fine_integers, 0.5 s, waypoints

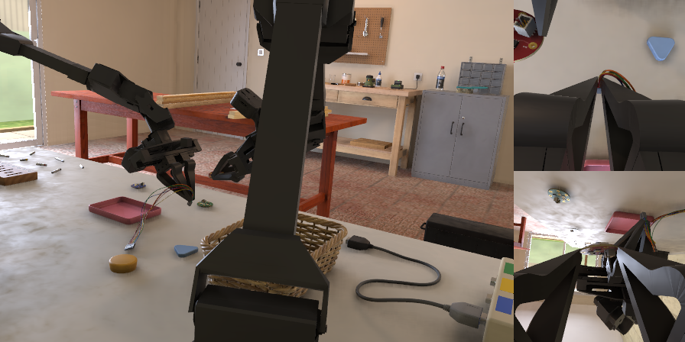R 439 -80 107, -13 86 -50, -96 -23 -15, 34. L 385 -51 61, 5 -58 -81, -100 -7 -1, 3. Camera -191 -655 317, 77 59 -23, 62 -78 6
43943,-7957,10745,-18074,13087,9057,3364,38518,-5065,6148,19373,-18110,6422,304

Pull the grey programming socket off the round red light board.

45884,-8515,10983,-18171,13071,8933,2364,39245,-6318,1956,20793,-17913,5564,38
